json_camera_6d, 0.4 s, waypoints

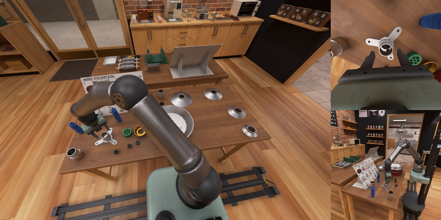R -394 141 689, 0 63 77, 69 -56 46, 64. Base. Camera 710, 0 -64 -77
{"arm": {"position": [-0.394, 0.141, 0.689], "rotation": [-0.727, -0.531, 0.435, 0.686, -0.562, 0.462], "gripper": 0.064}, "base": [0.000, 0.000, 0.000]}

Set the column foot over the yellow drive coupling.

{"arm": {"position": [-0.394, 0.153, 0.703], "rotation": [-0.726, -0.530, 0.438, 0.687, -0.564, 0.458], "gripper": 0.061}, "base": [0.000, 0.000, 0.000]}
